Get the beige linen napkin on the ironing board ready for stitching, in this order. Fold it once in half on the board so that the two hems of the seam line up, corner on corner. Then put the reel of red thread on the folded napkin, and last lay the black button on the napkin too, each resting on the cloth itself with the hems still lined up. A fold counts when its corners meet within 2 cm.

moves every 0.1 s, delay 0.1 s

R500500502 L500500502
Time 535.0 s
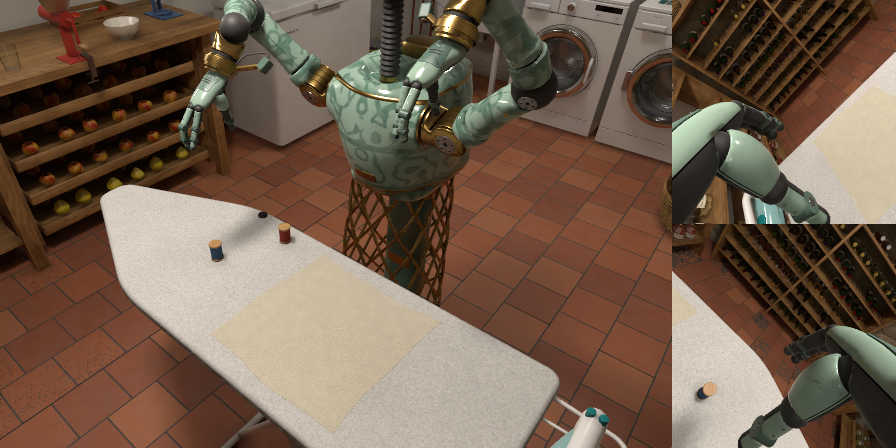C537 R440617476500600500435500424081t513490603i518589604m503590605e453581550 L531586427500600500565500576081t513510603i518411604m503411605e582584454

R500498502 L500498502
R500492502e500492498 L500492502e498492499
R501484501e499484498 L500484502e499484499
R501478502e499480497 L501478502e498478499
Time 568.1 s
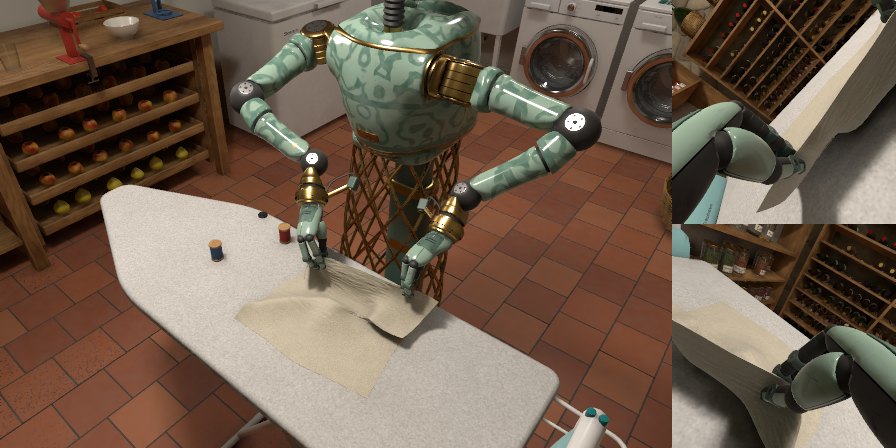C537 R492668441525592470456483412000t515529605i519542606m504540606e454613511 L533667421480595477562531572000t515466605i516456606m504458605e602600449

R492497509502503500500
R492497509502503500500
R493497509502503500500
R493497509501503500500
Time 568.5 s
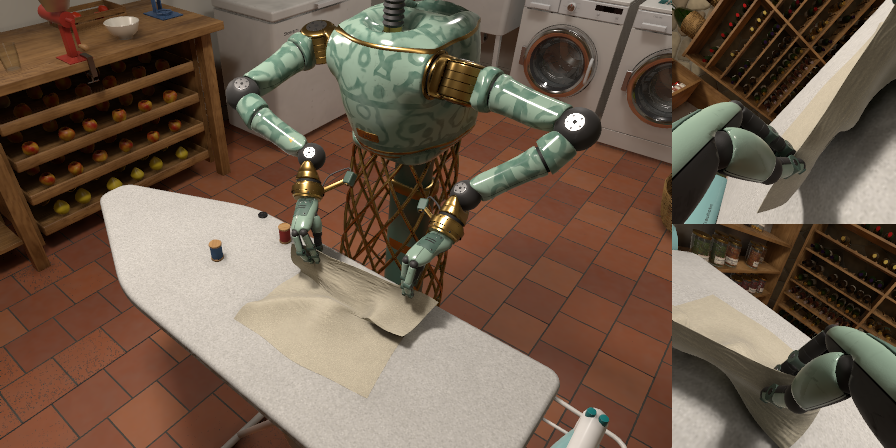C537 R489667444523593471452486413000t515529605i519542605m504540606e451612513 L533667421480595477562531572000t515466605i516456606m504458606e602600449

R493498509502503500500
R493498508502503500500
R494497508502503500500
R495498506
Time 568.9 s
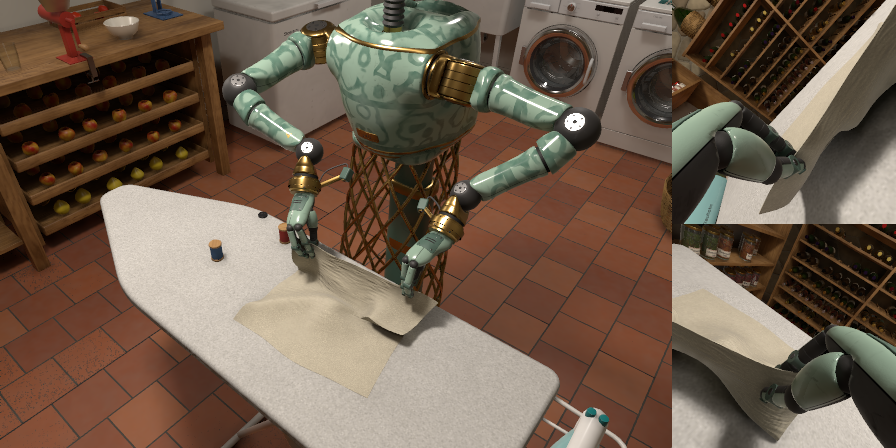C537 R487666447523594473448488415000t515529605i519542605m503541607e450610514 L533667421480595477562531572000t516466605i516456606m504458606e602600449

hold
hold
hold
hold
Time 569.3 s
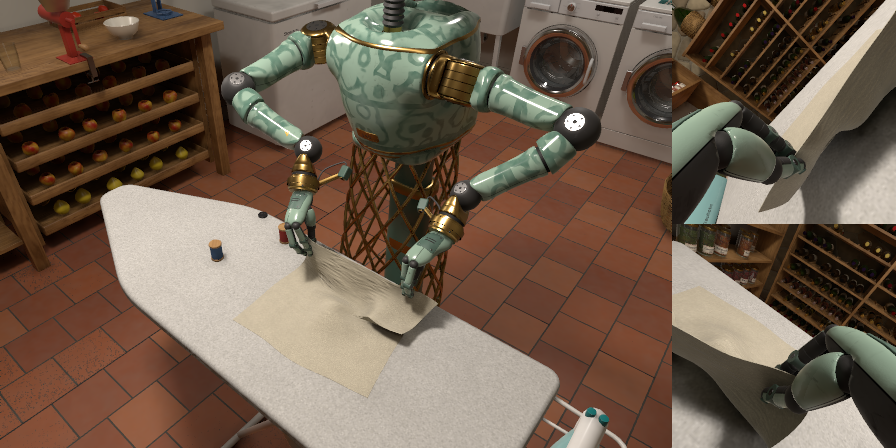C537 R486665447522594473447489416000t514529605i519542605m504540606e449610515 L533667421480595477562531572000t516466605i516456606m504458606e602600449

hold
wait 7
R501493504499501501500t499509498i499494498m500497499 L501491501501500499500
R503486506499503501500t500514496i498491497m500495498 L500482501502500498500
R506480508499504501500t500518494i498488495m500494497 L500474501503499497500
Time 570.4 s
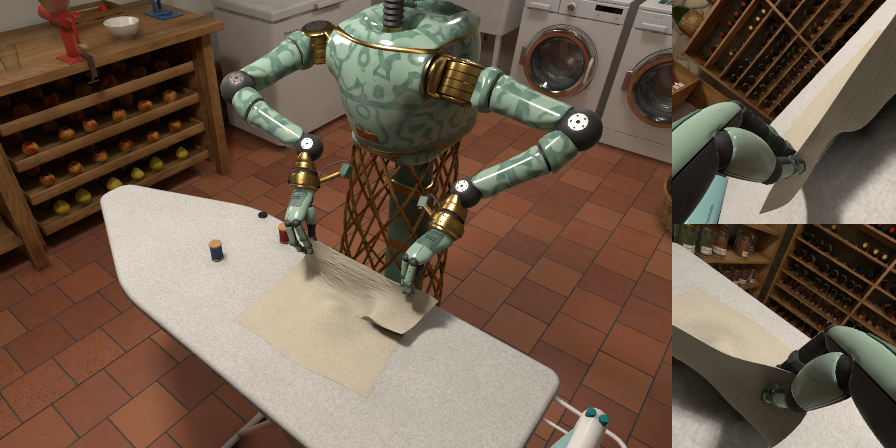C537 R486663448521594473446488416000t514530605i519542605m503539606e449609515 L533665421481596478563529572000t516466605i516456606m504458606e604602451

R508477509499504501500 L500469501504499496500
R508475510498505501500 L499466501505500496500
R508473509498505502500 L498465501505501496500
R508474509499505502500m502495497 L498466501505501496500
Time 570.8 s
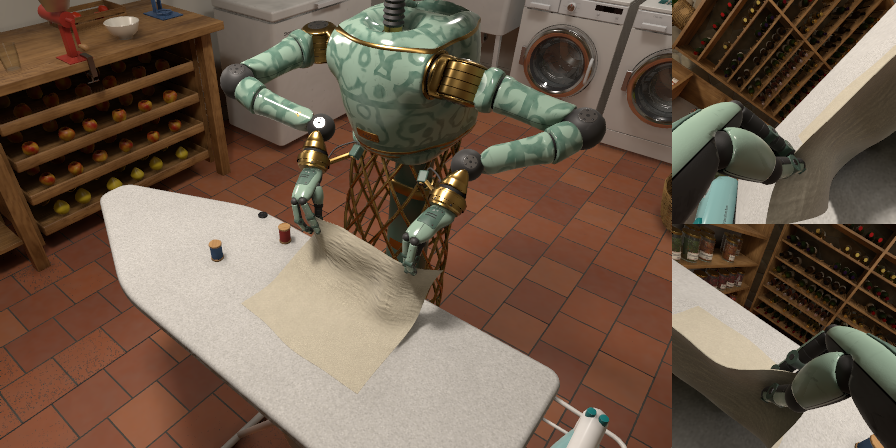C537 R490653451517593469441485421000t514530605i522540605m502538606e449605513 L533651421487598484564521574000t515466605i516456606m504458605e608604456

R508477509499504501500 L499469502505500496500t499485494
R507480507499503500500 L499474502504500497500
R505484506499503500500 L499480502503500497500
R503492505499502501500 L499489502
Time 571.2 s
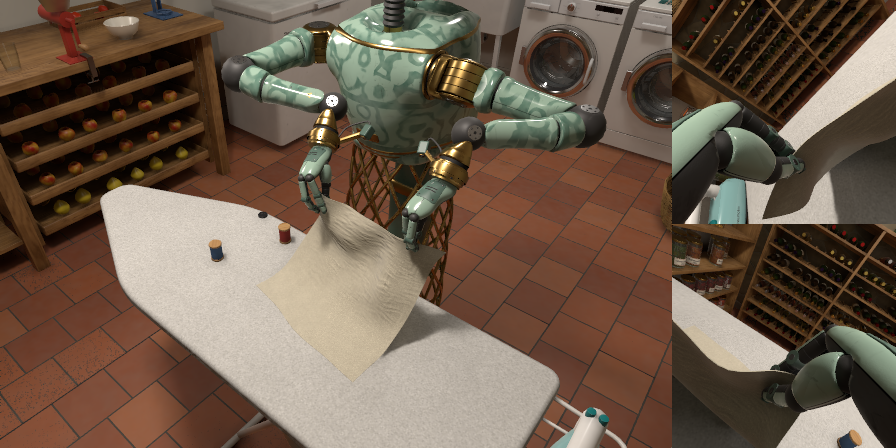C537 R493643454514593467436483425000t514530605i522540605m503539606e451599510 L533639421492599491565512575000t515466605i516456606m504458605e606602454

L499496502
L500499502
R499500501
hold
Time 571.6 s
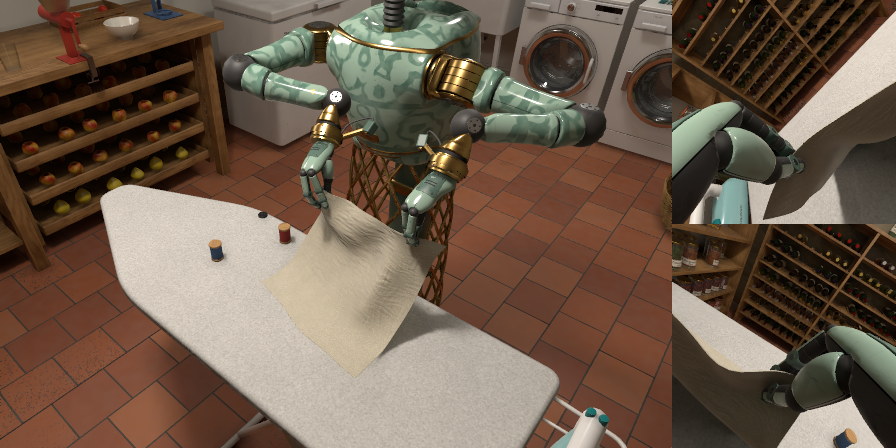C537 R493642454513593466436482426000t514530605i522540605m504539606e452598510 L532637421493599492565511575000t515466605i516456606m504458606e605600453

hold
hold
hold
hold
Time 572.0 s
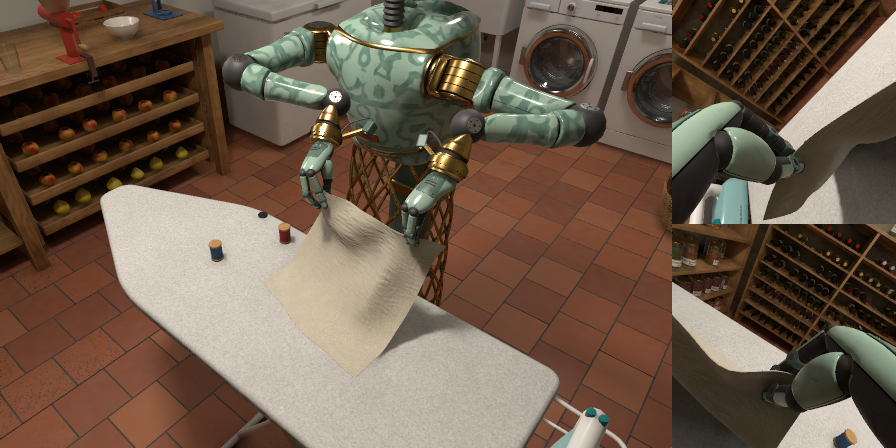C537 R493642454513593466436482426000t514530605i522540605m504539606e452598510 L532637421493599492565511575000t515466605i516456606m504458606e605600453

hold
R503504507500503499500 L500503502500502501500
R505509513500506499500 L499508502501505501500
R507516516500507499500e511502491 L498515503501506500500
R508523516501506499500e512499490 L496521502500506500500
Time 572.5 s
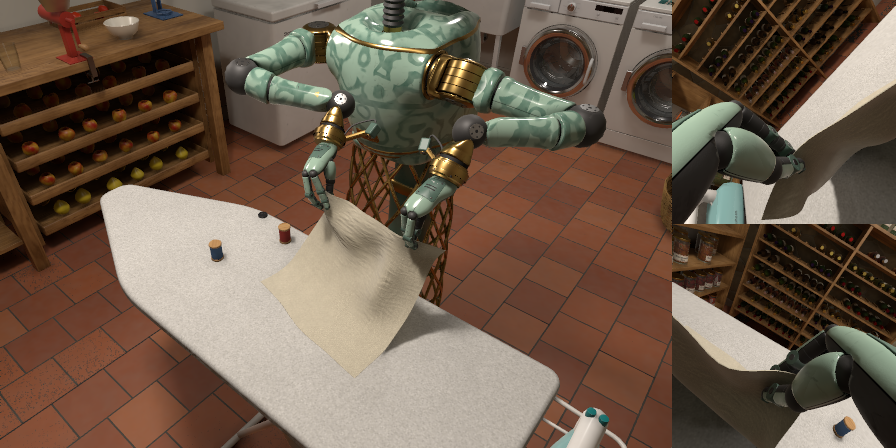C537 R495645457512593465431483430000t514530605i522540605m504539606e453600509 L532639422492599493568510572000t515466605i516456606m504458606e606601454

R502526511503507497500e509507494 L491524497500506499500
R496527504506507494500e502512500 L485526492502505498500
R488526497507507493500e495512505 L479527487502505498500
R482525491506506492500 L475527483502505498500
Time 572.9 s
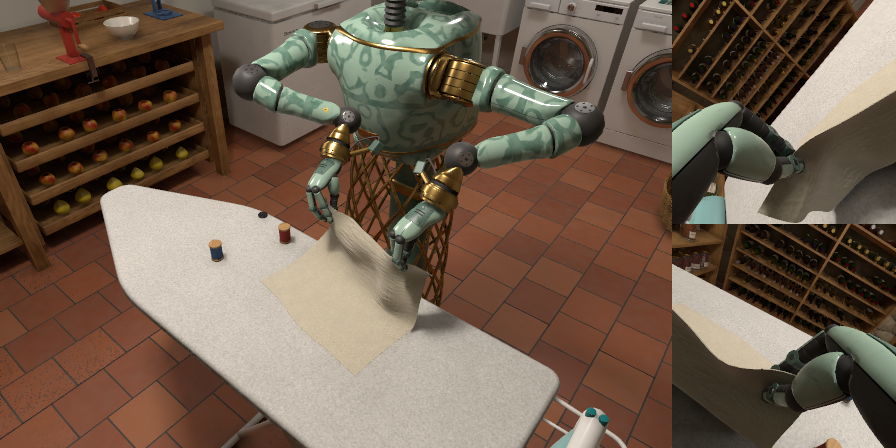C537 R495656460514594469423491436000t514530605i522540605m504539606e456602506 L527651419494600496575508566000t515466605i516456606m504458606e602598449

R479524487506504492500 L473528480502503497500
R478523486506501493500 L473528480502501497500
R478521486506500493500 L473527482501500498500
R479519486505500492500 L475526483501500499500
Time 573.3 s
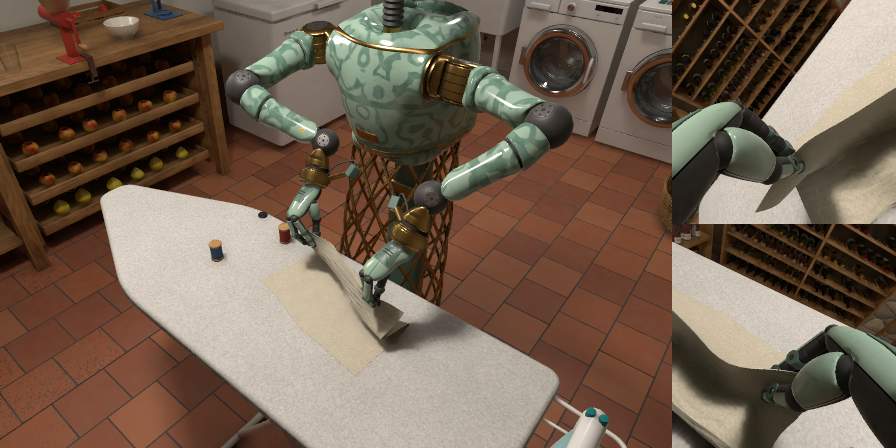C537 R486667454524594477420506440000t514530606i522540605m504539606e453607510 L515664410498600499578502563000t515466605i516456606m504458606e584593438

R480518487505499492500 L478524484502500498500
R482516489506499492500 L482521487502499498500
R486513491506500492500 L486518490501499498500
R490510494505500493500 L490515494501499498500e472509499
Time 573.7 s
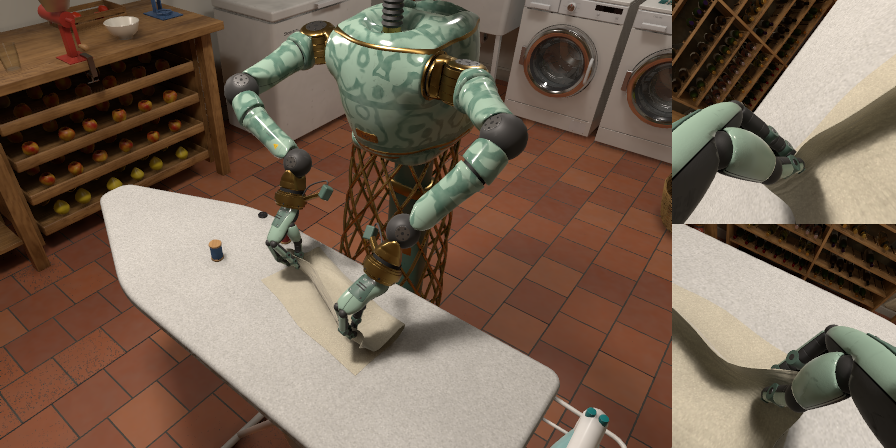C537 R478675448536592486422521442000t514530606i522540605m504538606e452609512 L506674403502600503578497563000t515466605i516456606m504457606e566595433

R494508497505500493500 L494510497501500498500e480507501
R497505499504500492500t500518493 L497506499501500498500
R498502501502499495500
hold
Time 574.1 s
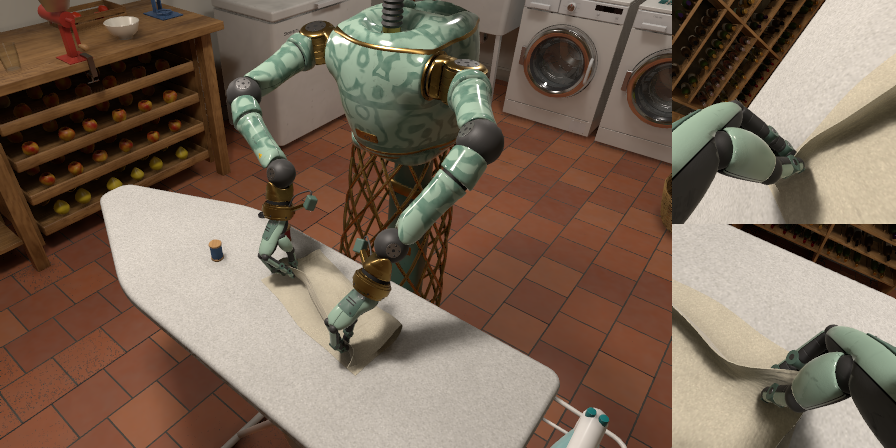C537 R476679446545589493424534444000t514530605i522540605m504538605e453611511 L503678401505600505578493563000t515465605i516456606m504457606e557597434

hold
hold
R498500501502500497500 L500503502501499497500
R497501500504500494500 L498504501502499494500
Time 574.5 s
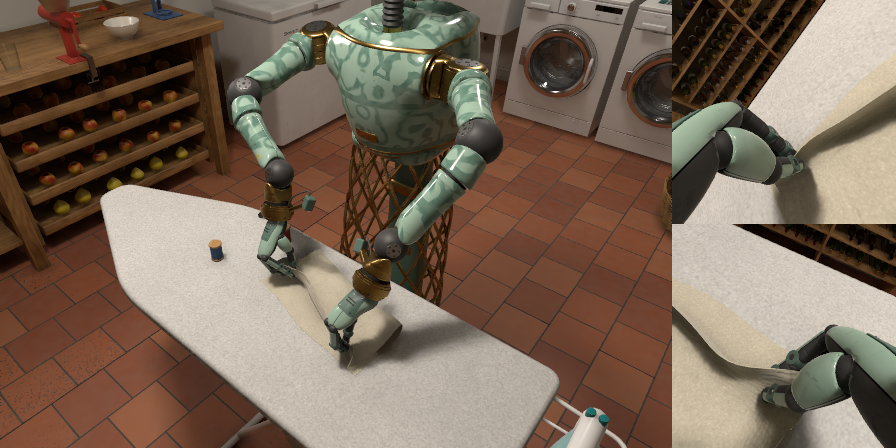C537 R476679446546588494425535444000t514530605i522540605m504538605e453611511 L503678401505600505578493563000t515465605i516456606m504456606e557598434

R495502499505500493500 L497504501503500491500
R494503499506499492500 L497505501504500490500
R495502499505499492500 L498505501503500492500
R497501500504500493500 L499504501503500493500
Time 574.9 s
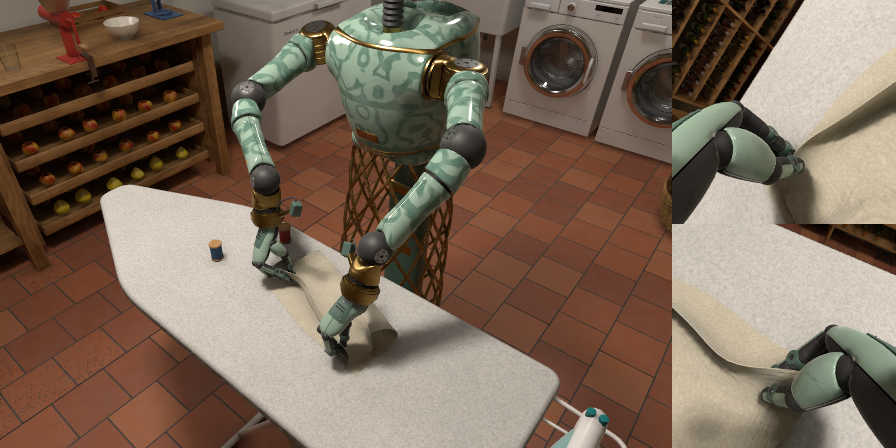C537 R474680445556583501430548448000t514530605i522540605m504538605e455612510 L502680400517598509576481562000t515465605i516456606m504455607e551600434

R499500502502500496500
hold
L502501503
hold
hold
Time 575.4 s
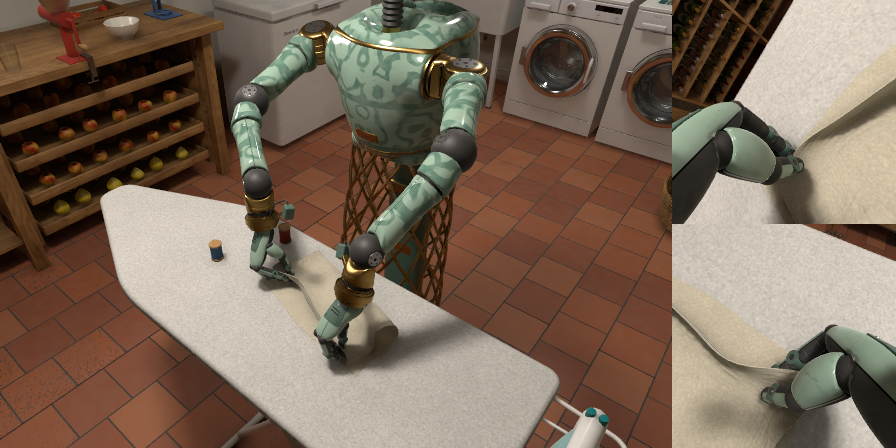C537 R474680445560580503432553450000t514530605i522540605m504538605e457614509 L502681399522597512575476562000t515465604i516456606m504455607e548603435

R500494503498499502500 L503495504500500501500
R500489504496499503500 L504488504500500502500
R502482506496499504500 L506479506499499503500
R505477509496499505500e489487506 L509471508499499504500
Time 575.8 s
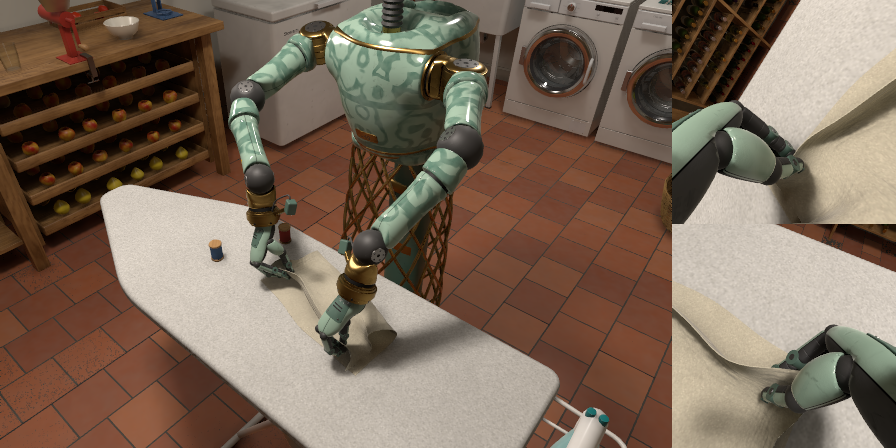C537 R474678445558582501431549448000t514530605i522540605m504538605e455612510 L502677400520597512576477561000t515465604i516456606m504457606e550601435

R509474512496499505500 L514467512499500504500
R513473514496498504500 L518465516500500503500
R516472516496498504500 L522465520500499503500e530474504
R518473518497499504500 L526468522500499503500
